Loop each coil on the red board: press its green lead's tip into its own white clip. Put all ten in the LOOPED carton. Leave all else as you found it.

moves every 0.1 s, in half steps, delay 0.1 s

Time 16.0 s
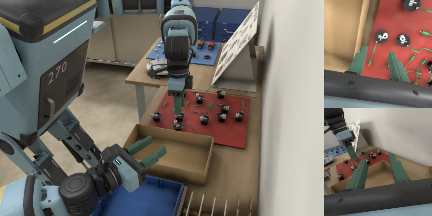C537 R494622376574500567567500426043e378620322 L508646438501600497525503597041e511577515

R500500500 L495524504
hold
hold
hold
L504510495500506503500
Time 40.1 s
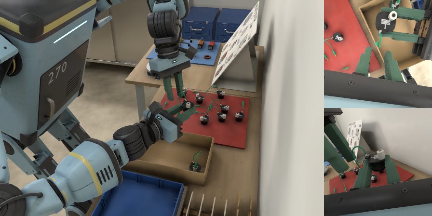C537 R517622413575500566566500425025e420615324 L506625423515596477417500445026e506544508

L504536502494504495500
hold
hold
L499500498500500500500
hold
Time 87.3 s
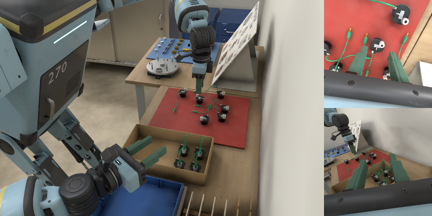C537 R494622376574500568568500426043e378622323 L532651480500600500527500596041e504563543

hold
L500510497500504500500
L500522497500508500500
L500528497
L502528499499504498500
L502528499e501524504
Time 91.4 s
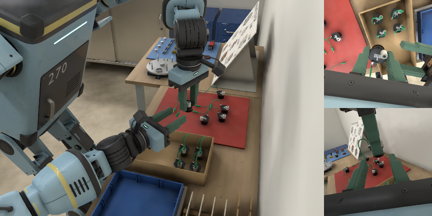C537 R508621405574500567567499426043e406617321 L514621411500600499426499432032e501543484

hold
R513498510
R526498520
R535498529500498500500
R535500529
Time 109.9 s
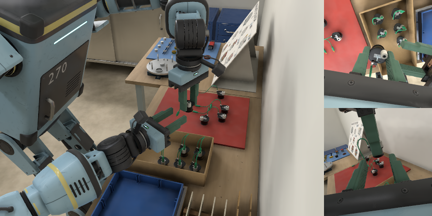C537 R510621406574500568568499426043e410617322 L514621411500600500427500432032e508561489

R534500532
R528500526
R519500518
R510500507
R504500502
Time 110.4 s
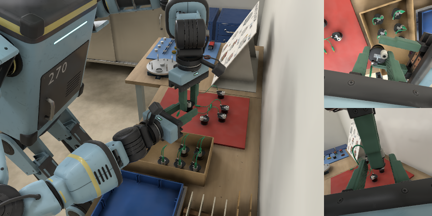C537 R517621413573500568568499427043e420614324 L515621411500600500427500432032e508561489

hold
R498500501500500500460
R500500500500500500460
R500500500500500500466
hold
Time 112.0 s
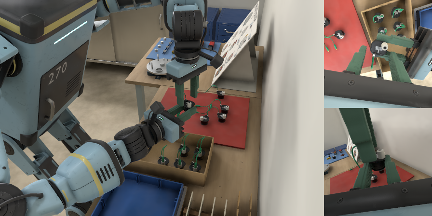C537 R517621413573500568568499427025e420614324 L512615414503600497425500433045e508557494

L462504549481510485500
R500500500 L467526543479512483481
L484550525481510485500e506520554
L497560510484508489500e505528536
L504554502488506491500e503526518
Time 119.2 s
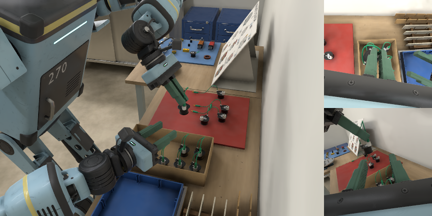C537 R498622384574501568568500426043e385621321 L509618408554576465444501417006e509560497

R474502440 L444582506498510501500e503544485
R483502462 L452592504498508501500e501550479
L471600502500506503500e501560484
R500502497 L490600500e499564486
L502582499e497554490
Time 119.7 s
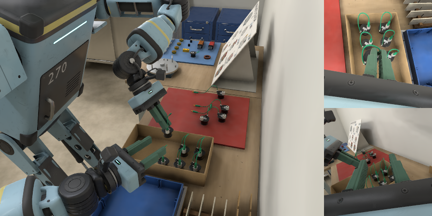C537 R494622376574501568568500426043e378620322 L499645409551577461439499420006e510575493

L504566499e498544497
L504544499e498528497
L503532500
L500526500
L500518500499500498510
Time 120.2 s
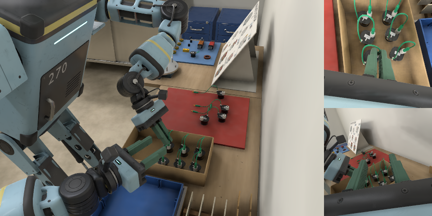C537 R494622376574500568568500426043e378621322 L500656409551576461440499420006e509583492

L500510500
hold
L500500500
hold
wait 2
L491484507
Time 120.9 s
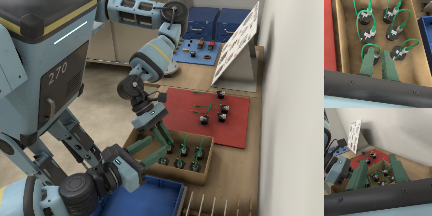C537 R494622376574500568568500426043e378621322 L500657409551576460439499420016e509584492

L481468515
L474456522501500502500e505468509
L475448530502498503525e505460514
L498446537505496506500e507456532
L524454544509494511500e509456551
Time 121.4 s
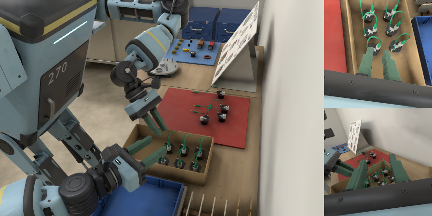C537 R494622376574500568568500426043e378621322 L495645416550578462440499420034e510576496

R500500500 L552466561511490517500e508458579
L569482576511488521500e503464596
L578492584513488523500
L578504589513488523500
L580504587513488523500
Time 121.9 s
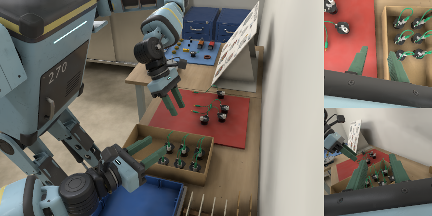C537 R494622376574500568568500426043e378620322 L513640436537590476449498414041e511568521

L578506589513486523500e485488575
L578506589511486524500e483488563
L577506587511488524500
L577504587513488523500
L577506587511488521500
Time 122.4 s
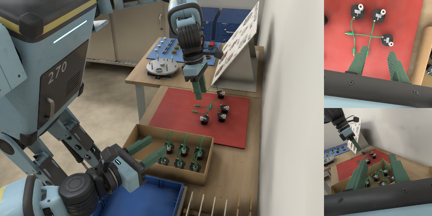C537 R494622376574500568568500426043e378620322 L537641462516598491462498408041e507566537

L577508587511488521500
L573512588511490521500e499508506
L561524582509492518500e500512503
L546536573506494511500e499520506
L530538555504496505500
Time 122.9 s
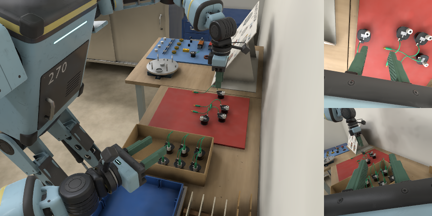C537 R494622375574500568568500426043e378620322 L554648484500600499469499405041e506570541

L515534536
L506518518502500499500
L502506506
hold
hold
L502514496
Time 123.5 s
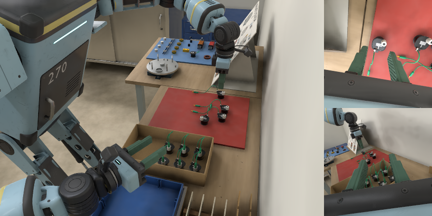C537 R494622375574500568568500426043e378620322 L555651487500600500469500405041e505573542

L504528495
L502536496
L500536497
L500536500
L501530502500500500460
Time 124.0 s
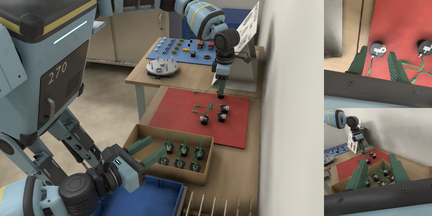C537 R494622376574500568568500426043e378620322 L555660486500600500470500405041e506578539

L500518500
hold
hold
L500500500
L500484500
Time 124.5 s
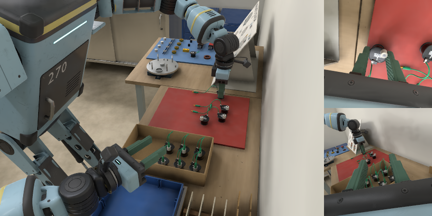C537 R494622376574500568568500426043e378620322 L555662486500600500469500405032e506579539

L500462500e499474506
L499432496
L495414491
L488408471
L478412446500504500500
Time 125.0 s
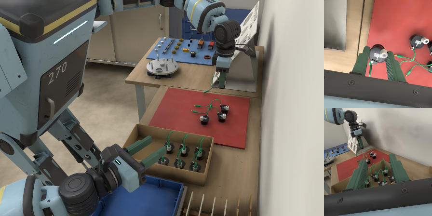C537 R494622376574500568568500426043e378620322 L554642482500600500469500405032e506570541

L466430423500510500500e508462468
L456450407500516500500e513466452
L449466401500520500500
L445476399500522500500
L445478399498522501500
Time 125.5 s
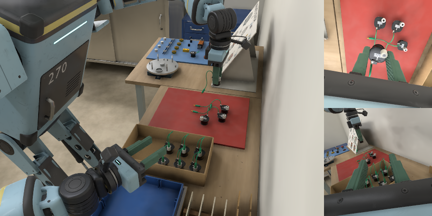C537 R494622376574500568568500426043e378621322 L542631459501600500455501411032e509563528

R501500502 L443480397498522501500e511488426
R508500517 L442480398500522500500e507484421
R518500537 L442478398500522500500e503486419
R530498562 L445480399500522500500e498486416
R539496583 L447478402500522500500
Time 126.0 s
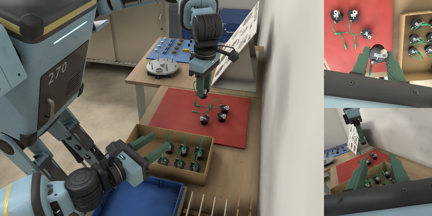C537 R498622383574500568568500426043e384622322 L526625431500600500438501422032e510559506

R542498591499500498500 L449482408498520501500
R542500587 L454484417498518501500
R533500568 L465488438500514500500
R522500548 L477490457500508500500
R512500526 L487496477500504500500
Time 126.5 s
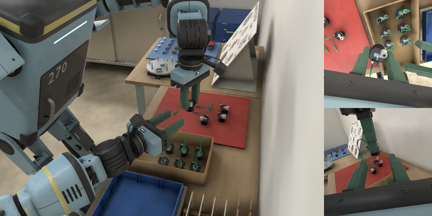C537 R507622404574500567567499426043e404619321 L515621412500600501427500432032e507559489

hold
hold
hold
hold
hold
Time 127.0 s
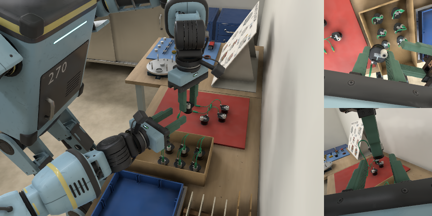C537 R508622404574500567567499426043e406618321 L514621411500600501426500432032e507559488

hold
R511502511
R524504522
R535504529
R534504532
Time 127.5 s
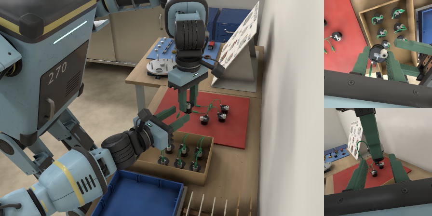C537 R514622409574500567567499426043e413617323 L514621411500600501426500432032e507559488

R527502525
R519500518 L500498500
R510500510498502501500 Le498492501
hold
hold
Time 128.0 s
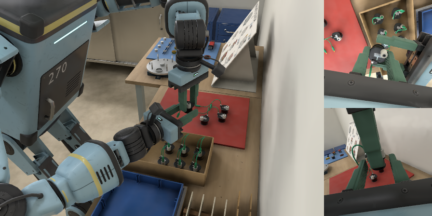C537 R517622413574501567567499426043e420614324 L514621411500600500426500432032e507558488

R499500498500500500460
R499500498500500500460
R500500500500498500462
hold
R500500500500500500500
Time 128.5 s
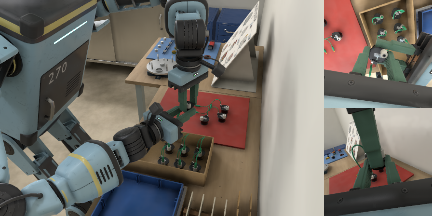C537 R517622413574501567567499426025e420615324 L514621411500600501427500432032e507558488

hold
hold
L500500500500500500513
hold
hold
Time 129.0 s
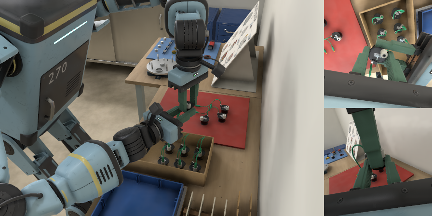C537 R517622413574501567567499426025e420614324 L514621411500600500427500432046e507558488

hold
L498498501
L497484502499500498500
L493470508496502498500
L482470519491504495500
L470482533487508490500
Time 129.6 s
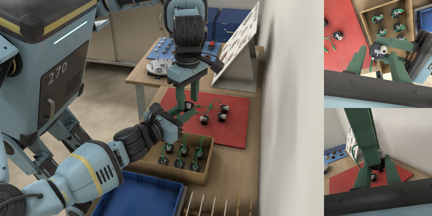C537 R517622412574501567567499426025e420614324 L512616413502600497425500433045e507555492

L464498545483510485500
L465514547479512483481
L477538533481512485500e506510561
L494558515483510488500e507524538
L502558503488508491500e506526521
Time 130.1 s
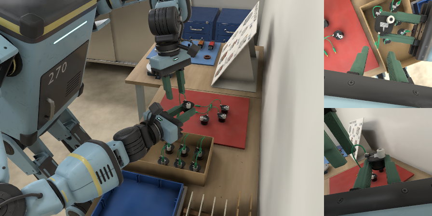C537 R517622413574501567567499426025e420614324 L506623423515597479419500441026e510556509

L504546502492506493500
L503524500
L501508502499500498500
R500500500
hold
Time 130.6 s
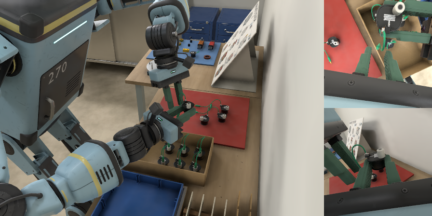C537 R517622413574501567567499426025e420614324 L506629423518595475418500443026e510559511

L502502499
L503510498
L504520495500502500500
L505522494
L505520494
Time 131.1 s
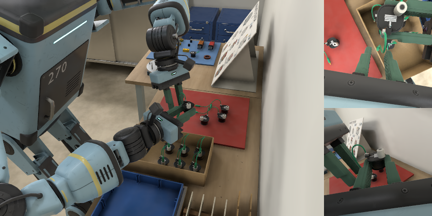C537 R517622413574501567567499426025e420615324 L507632422518595475417500444026e511561510

L504518495
L504518495
hold
L500504500
L500500500498500501474
